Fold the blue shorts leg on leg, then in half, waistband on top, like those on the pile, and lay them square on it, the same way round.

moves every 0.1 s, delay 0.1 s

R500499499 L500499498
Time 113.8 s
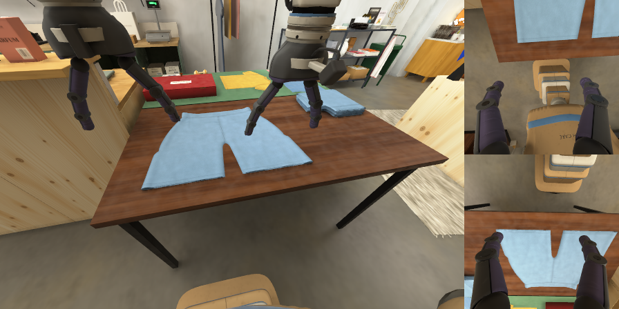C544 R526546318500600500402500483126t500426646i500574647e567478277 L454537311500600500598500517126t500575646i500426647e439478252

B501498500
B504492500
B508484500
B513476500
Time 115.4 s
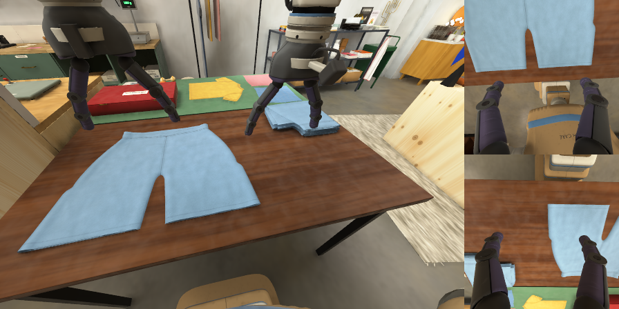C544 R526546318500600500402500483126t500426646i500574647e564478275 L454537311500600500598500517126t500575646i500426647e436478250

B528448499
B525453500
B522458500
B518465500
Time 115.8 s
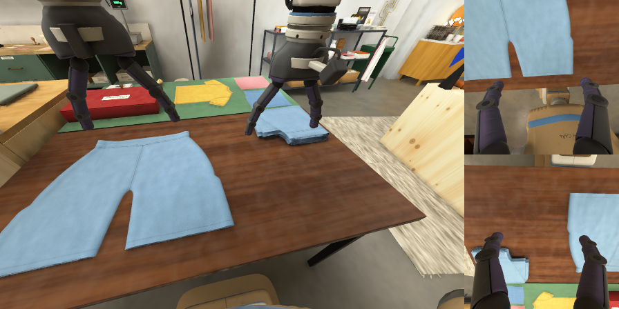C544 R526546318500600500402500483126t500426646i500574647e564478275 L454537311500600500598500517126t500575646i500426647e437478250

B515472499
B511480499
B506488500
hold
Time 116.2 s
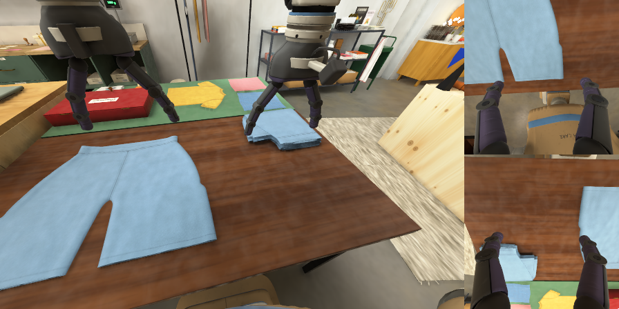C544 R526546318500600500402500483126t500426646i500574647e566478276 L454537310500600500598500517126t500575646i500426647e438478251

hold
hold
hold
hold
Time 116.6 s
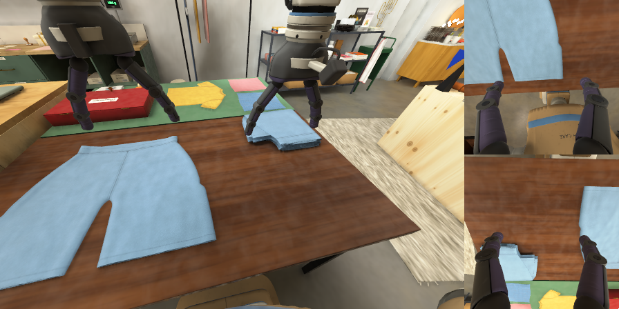C544 R526546318500600500402500483126t500426646i500574647e567478277 L454537311500600500598500517126t500575646i500426647e439478252

hold
hold
R500499499t500501500i500499500 L500500498t500499500i500501500
R504501502501502500500t500503501i500496501 L503503496t500497501i500505502
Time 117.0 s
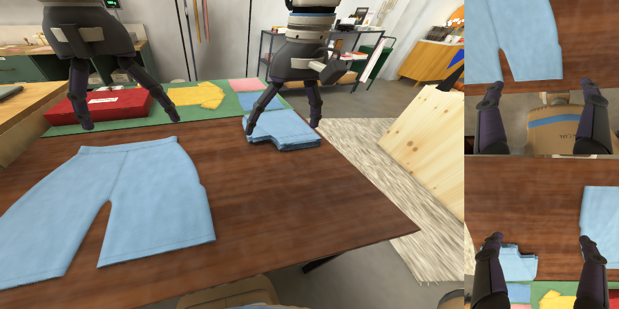C544 R526546318500600500402500483126t500426646i500574647e567478277 L454537311500600500598500517126t500575646i500426647e439478252

R509504504502503500500t500507503i500489504 L506507494t500492503i500512504
R512505505503504499500t500503501i500495502 L507509493t500496501i500506502
R513506507503504499500t500510502i500485503 L508510492500499500500t500489503i500517504
R514506508503505499500t500501500i500499500 L509511491t500500499i500498499
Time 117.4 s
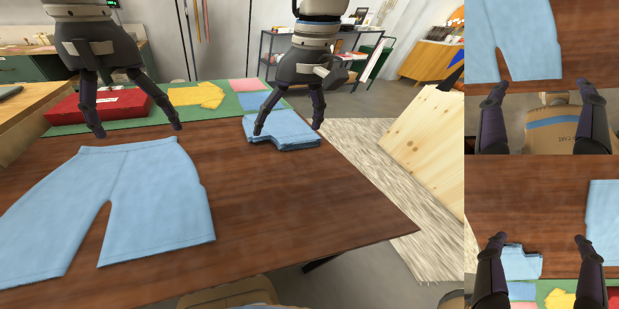C544 R530548321501600503401501487119t500431648i500566649e570478278 L457541309500600500598500518117t500568648i500435649e437478253

R515507509504506499500t500511502i500482502 L509513491500499500500t500491502i500514502
R516508509504506499500t500498498i500507497 L510515491t500503497i500493496
R518509510504506499500t500507501i500490501 L511516490500499499500t500500497i500494496
R519509511505506499500t500497497i500509496 L511516490t500501497i500493496
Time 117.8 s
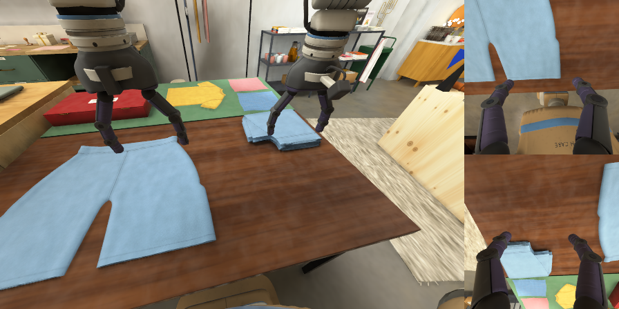C544 R537552325502600508400503496104t500437649i500558650e575480280 L461547305499600500598501519107t500564648i500440650e432479255

R520509512505507499500t500505499i500496499 L511517490500499500500t500495499i500499498
R521510512505507499500t500517500i500479500 L511518490500499500500i500503499
R521511512505507499500t500502499i500502498 L511520490500499500500t500494500i500504500
R521511513505508498500t500498498i500505498 L510521490t500497500i500505500
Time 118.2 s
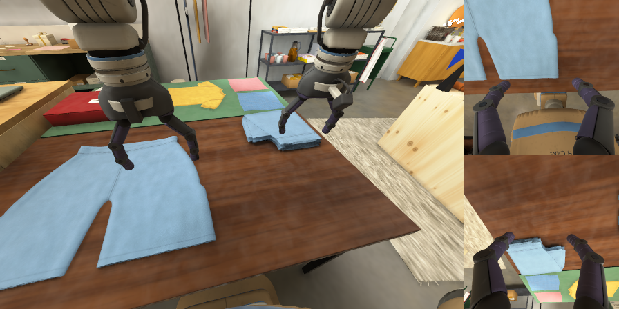C544 R547557331505599514400504507083t500448648i500548650e582483282 L466555302499600500598501520105t500560646i500438647e428482259

R522510513505508498500t500502499i500499499e508505503 L510521490500499499500t500493500i500505500
R523511513506508498500t500500499i500501498e510505503 L510522490500499499500t500499500i500505500
R523511514506508499500t500508500i500490500e510507504 L510522490t500494500i500505500
R523511514506508499500t500500499i500501498 L509522491500499500500t500495500i500505500
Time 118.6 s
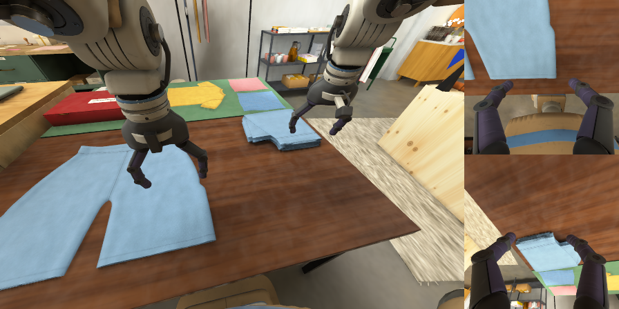C544 R557563338509597521402505519088t500447647i500551648e587485283 L471565298500600500598500522095t500555646i500444647e426486264

R523511513505508499500t500509500i500491500 L508523492500498500500t500494500i500510500
R522511513505508498500t500501499i500501499 L508522492t500494500i500505500
R521511514506508498500t500506500i500488500 L507522492500499499500t500493500i500505500
R521510513506508499500t500500499i500500499 L506522493i500505500
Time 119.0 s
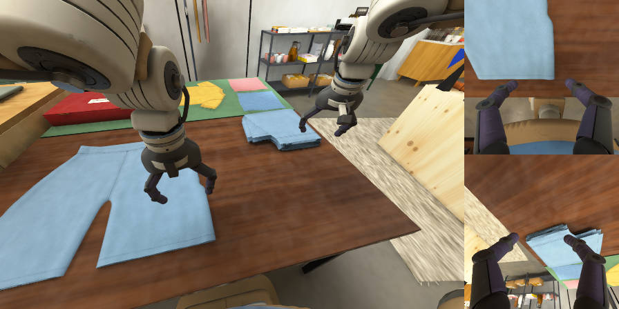C544 R567568344513595527405505531077t500453646i500546647e592489285 L475575295500600500597501524079t500547646i500451647e427490269

R521510513505508499500t500505500i500489499 L506522493501499500500t500494500i500505500
R520509512505507498500t500501500i500502500 L506520494501499500500t500501500i500505500
R519509511505507498500t500505500i500490499 L505520495t500496500i500505500
R518509511505507499500t500502500i500502500 L504520495t500496500i500505500
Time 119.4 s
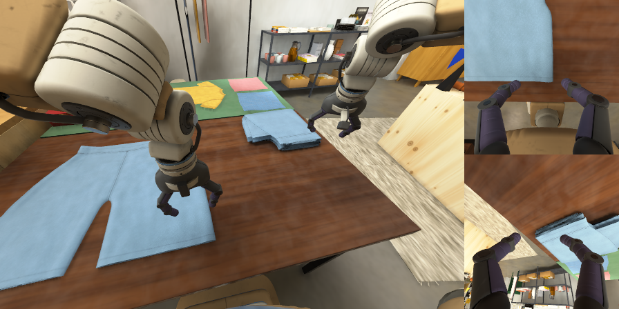C544 R576573351519593532409504542068t500456646i500540646e596493287 L478586292500600500597500525069t500543646i500457647e428496273

R517508510505506499500t500501500i500500501e508513508 L503519495500499500500i500505500
R516508510504506499500t500501500i500503500 L503518495t500497500i500505500
R515507509504506499500i500501500 L503517496t500493499i500511499
R514506508504505499500 L502516497t500498500i500502500
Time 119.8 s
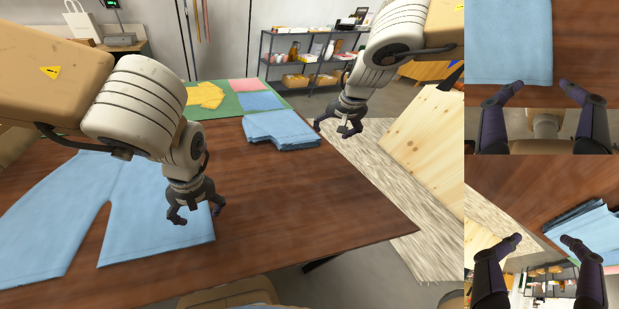C544 R584578356523591535414502551065t500458646i500540647e599498290 L479595291500600500597500526058t500537646i500463647e431501277

R513506507503504499500 L501514497
R511505506503504499500e504512506 L501513497
R509503505503504499500e504512506 L501510497
R506501502 L500505498t500501500
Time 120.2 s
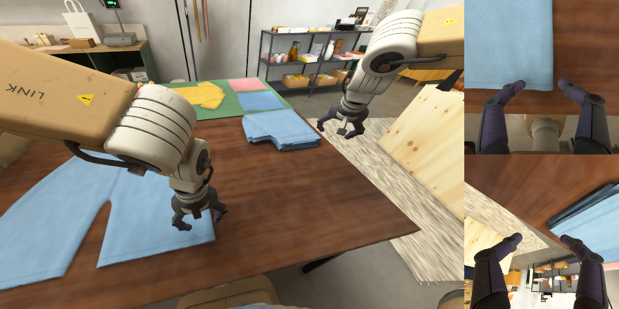C544 R590580359526589538417500556064t500459646i500540646e601501291 L480601290499600500597501526055t500536646i500464646e433505279

R501499500
hold
hold
L500499499
hold
